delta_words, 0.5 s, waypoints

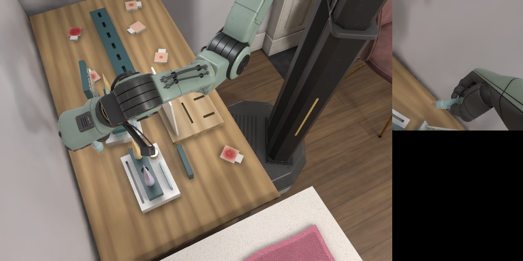R -252 659 348, -19 89 41, -93 -3 -36, 7, tips 20 42 148, 31 69 150, 8 68 149, -13 52 67. Base. Camera 934, 0 88 48, 100 0 0

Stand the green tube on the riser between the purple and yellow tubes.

R right 93 down 67 near 21 ccw 4 close 7t501510497i499495498m500496498r500500500 B500500500
